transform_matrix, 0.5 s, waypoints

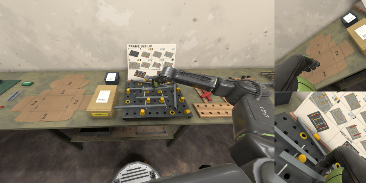R 569 -227 930, 2 -2 -100, 100 -4 2, 9, tips 15 33 124, 23 57 126, 6 58 125, -10 43 56, -22 42 51. L 303 431 1178, 0 0 -100, -100 0 0, 96, tips 15 12 123, 21 -106 124, 4 -106 125, -13 -107 122, -28 -104 102. Base. Head -10 45. Camera 102 -13 1390, 70 -12 -71, -18 -98 0
right matrix: 0.040 0.999 0.020 0.569 0.999 -0.040 -0.021 -0.227 -0.020 0.020 -1.000 0.930; gripper: 0.009; thumb: 0.015 0.033 0.124; index: 0.023 0.057 0.126; middle: 0.006 0.058 0.125; ring: -0.010 0.043 0.056; little: -0.022 0.042 0.051
left matrix: 0.000 -1.000 -0.001 0.303 -1.000 0.000 0.001 0.431 -0.001 0.001 -1.000 1.178; gripper: 0.096; thumb: 0.015 0.012 0.123; index: 0.021 -0.106 0.124; middle: 0.004 -0.106 0.125; ring: -0.013 -0.107 0.122; little: -0.028 -0.104 0.102
base: 0.000 0.000 0.000
head: -0.176 0.784

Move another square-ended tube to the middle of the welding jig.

right matrix: 0.165 0.986 0.020 0.576 0.986 -0.164 -0.034 -0.218 -0.030 0.025 -0.999 0.916; gripper: 0.000; thumb: 0.018 0.058 0.114; index: 0.021 0.042 0.120; middle: 0.005 0.046 0.119; little: -0.021 0.042 0.051
left matrix: 0.001 -1.000 -0.001 0.303 -1.000 -0.001 0.000 0.431 0.000 0.001 -1.000 1.178
head: -0.175 0.784
